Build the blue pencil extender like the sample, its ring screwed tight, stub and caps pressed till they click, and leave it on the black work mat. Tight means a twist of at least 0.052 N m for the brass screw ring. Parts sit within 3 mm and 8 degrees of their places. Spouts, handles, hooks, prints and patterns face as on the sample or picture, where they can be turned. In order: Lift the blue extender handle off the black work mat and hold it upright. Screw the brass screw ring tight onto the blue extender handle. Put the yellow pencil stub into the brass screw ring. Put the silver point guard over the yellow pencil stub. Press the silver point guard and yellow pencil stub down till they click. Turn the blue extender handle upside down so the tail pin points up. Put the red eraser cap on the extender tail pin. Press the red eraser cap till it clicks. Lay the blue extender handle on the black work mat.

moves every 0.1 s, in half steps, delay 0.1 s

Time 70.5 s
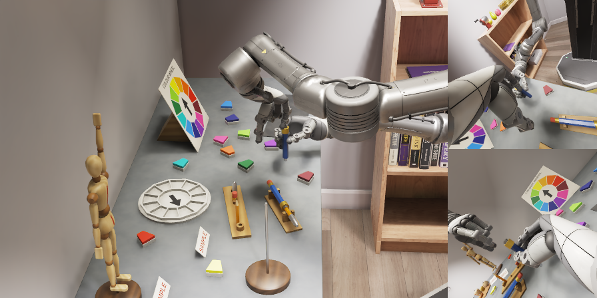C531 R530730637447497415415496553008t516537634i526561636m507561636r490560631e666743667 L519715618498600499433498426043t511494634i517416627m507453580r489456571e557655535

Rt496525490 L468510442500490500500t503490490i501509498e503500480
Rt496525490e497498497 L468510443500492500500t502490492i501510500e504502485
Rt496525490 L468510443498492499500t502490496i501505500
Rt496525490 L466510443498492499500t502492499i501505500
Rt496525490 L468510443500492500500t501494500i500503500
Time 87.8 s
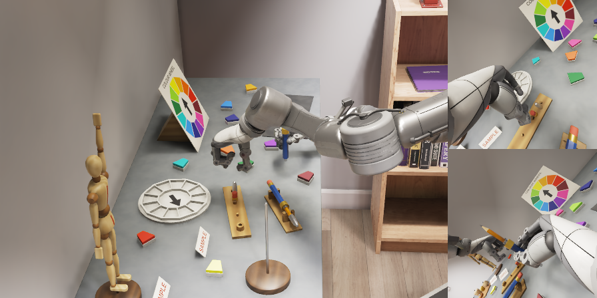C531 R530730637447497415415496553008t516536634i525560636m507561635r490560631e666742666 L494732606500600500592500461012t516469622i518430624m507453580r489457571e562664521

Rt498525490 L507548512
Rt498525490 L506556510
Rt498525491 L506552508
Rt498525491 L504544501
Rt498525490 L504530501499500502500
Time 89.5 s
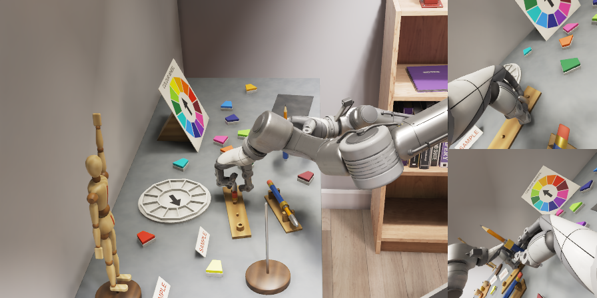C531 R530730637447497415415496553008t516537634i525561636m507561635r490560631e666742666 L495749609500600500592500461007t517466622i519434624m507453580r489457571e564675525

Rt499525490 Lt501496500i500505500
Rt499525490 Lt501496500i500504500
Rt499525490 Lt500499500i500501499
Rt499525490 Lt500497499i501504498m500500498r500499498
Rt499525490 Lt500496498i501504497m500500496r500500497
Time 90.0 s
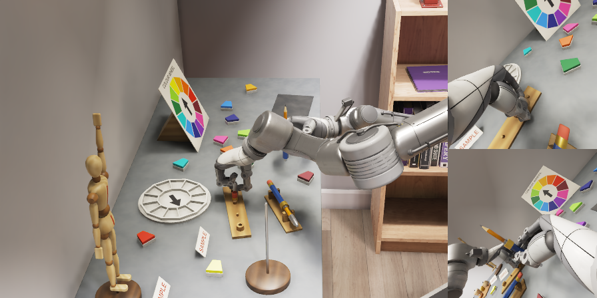C531 R530730637447497415415496553008t516537634i525561636m507561635r490560631e666742666 L495749609500600500592500461002t517463622i519438624m507453580r489457571e564674525

Rt499525491 Lt500495499i501505498r500500497
Rt499525491 L502496501m500500497r500500497
Rt499525490 L502492501t500496499m500500497r500500497
Rt499525490 L502486501m500500497r500500497
Rt499525490 L504482501m500500497r500500497
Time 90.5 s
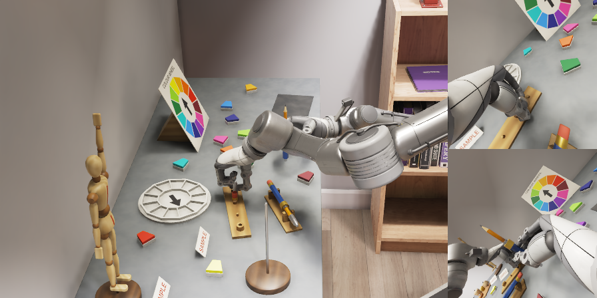C531 R530730637447497415415496553008t516537634i525561636m507561635r490560631e666742666 L495748609500600500592500461000t518462622i519439623m507453574r489456566e564674525

Rt499525490 L504476501t500496499m500500497r500499497
Rt499525491i497484493 L502472501
Rt499525491 L502470501t500496499m500499498r500499499
Rt499525490 L504470501t500496499r500498499
Rt500526491 L504478501
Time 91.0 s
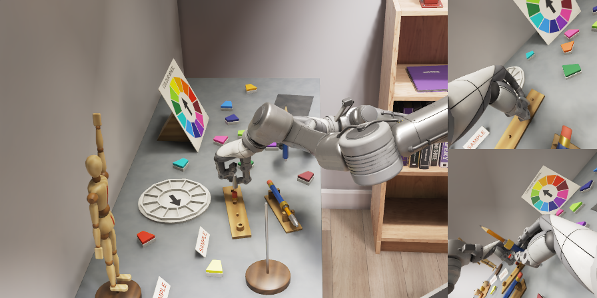C531 R530730637447497415415496553008t516536634i526560636m507561635r490560631e666742666 L495742609500600500592500461001t518462622i519439623m507452570r489455563e563670523

Rt500526491 L502488501
Rt500526491
Rt500526490
Rt500526490
Rt500526490
Rt500526490
Rt500526490 L505480504500504500500
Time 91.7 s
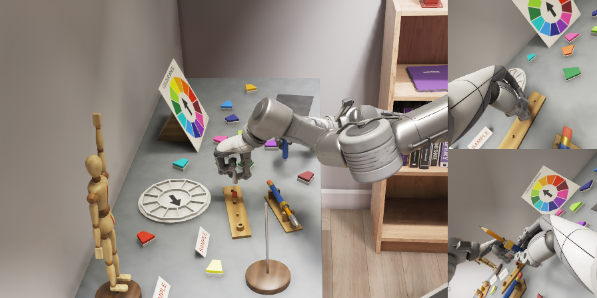C531 R530730637447497415415496553008t516536635i526560636m507561635r490560631e666742666 L495740609500600500592500461001t518462622i519439623m507452570r489454562e563669523

Rt500526490 L511454507500512500500
Rt500526490 L521428516500518500500e492450490
Rt500526490 L534412526502522499500e490438491
Rt500526490 L545410533502524499500
Rt501526490 L552414539501522498500
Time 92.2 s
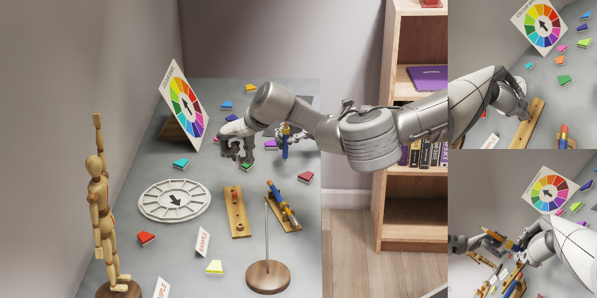C531 R530730637447497415415496553008t516536635i526560636m507561635r490560631e666742666 L500724613500600501585501448001t518462622i519439623m507452570r489454562e561657519

Rt501526490 L558418545501522498500
Rt501526490m499495498 L562422548501522498500
Rt501526490 L565428551501522498500
Rt501526490 L566430553501524498500e490454522
Rt501526490 L570438554501528498500e490456522
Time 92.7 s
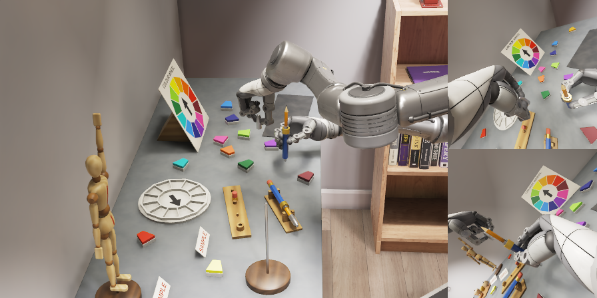C531 R530730637447497415415496553008t516536635i526560636m507561635r490560631e666742666 L514706623500600502575501433001t518462622i519439623m507452570r489454562e560648521

Rt501526490 L571444557501532498500
Rt501526490 L558466545501530498500
Rt501526490 L534492526501526496500
Rt501526490 L514502510502516499500
Rt501526490 L505500504502506499500
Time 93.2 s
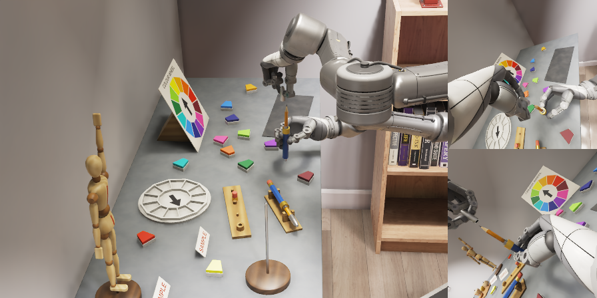C531 R530730637447497415415496553008t516536635i526560636m507561635r490560631e666742667 L529695636502600502553501415001t518462622i519439623m507452570r489454562e558640526

Rt501526490
Rt501526490
Rt501526490
Rt501526490 L502500501
Rt501526490
Rt502526490
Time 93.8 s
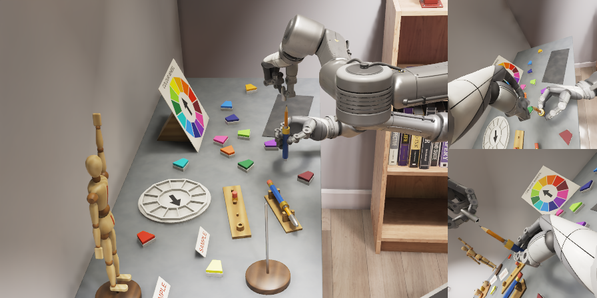C531 R530730637447497415415496553008t516536635i526560636m507561635r490560631e666742667 L529695636503600503553501415001t518462622i519439623m507452570r489454562e558641526

Rt502526490 L504498499499500502500
Rt502526490 L507502496501500504500
Rt502526490 L510508494504500507500
Rt502526490 L512510495506500508500
Rt502526490 L512510495504500507500
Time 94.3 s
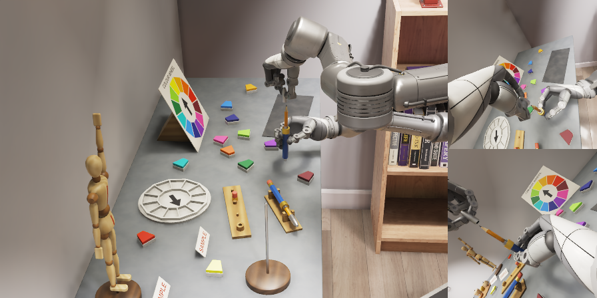C531 R530730637447497415415496553008t516536635i526560636m507561635r490560631e666742667 L530697635499600505552505415001t518462622i519439623m507452570r489454562e559643523

Rt502526490 L507510496
Rt502526490 L504512499
Rt502526490 L501512502
Rt502526490 L501514502
Rt502526490 L502514501
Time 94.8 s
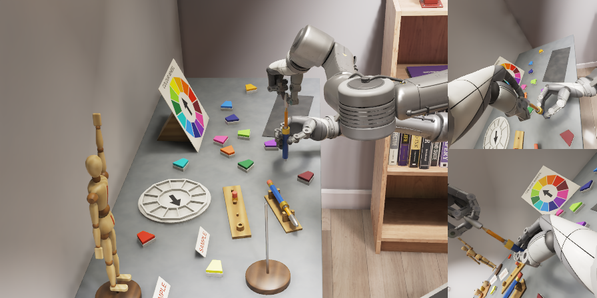C531 R530730637447497415415496553008t516536635i526560636m507561635r490560631e666742667 L530700635497600506552507415001t518462622i519439623m507452570r489454562e560647522

Rt502526490 L502514501
Rt502526490 L502512501
Rt502526490 L504512501
Rt502526490 L504512501
Rt502526490 L501512502
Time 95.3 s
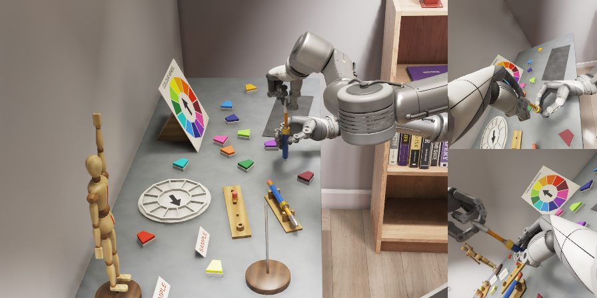C531 R530730637447497415415496553008t516536635i526560636m507561635r490560631e666742667 L530704635497600506552507415001t518462622i519439623m507452570r489454562e560650522

Rt502526490
Rt502526490
Rt502527490
Rt503527490
Rt503527490
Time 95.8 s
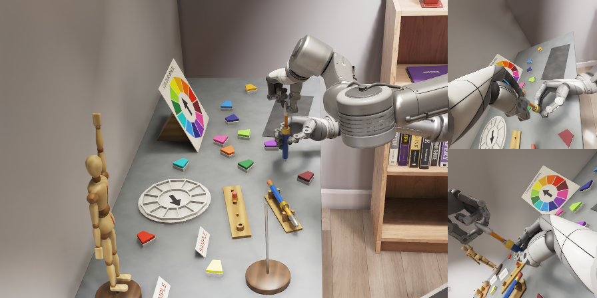C531 R530730637447497415415496553008t516536635i526560636m507561635r490560631e666742667 L530705635497600506552507415001t518462622i519439623m507452570r489454562e560650523

Rt503527490i496484493
Rt503527490 Lt500497499i500503499
Rt503526489 Lt500499500i500501500
Rt503526490 Lt500501500i500499500
Rt503526490i498485494
Rt503526490 Lt500501500
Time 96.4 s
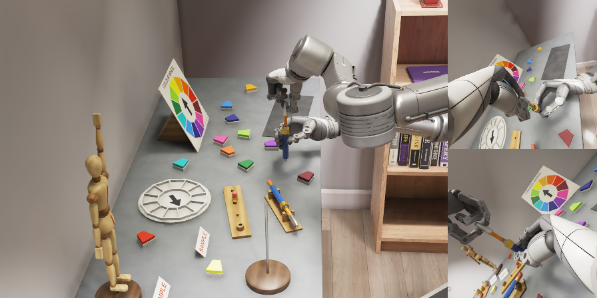C531 R530730637447497415415496553008t516537634i524561636m507561635r490560631e666742667 L530705635497600506552507415003t517463622i519437624m507452570r489454562e560650523

Rt503526490i497484493 Lt500501500i500499500
Rt503526490 Lt499504500i499496500
Rt503526490 Lt499506500i499493500m500501504r500501503
Rt503526490 Lt499504500m500501506r500502506
Rt503526490i499484494 Lm500500506r500502507
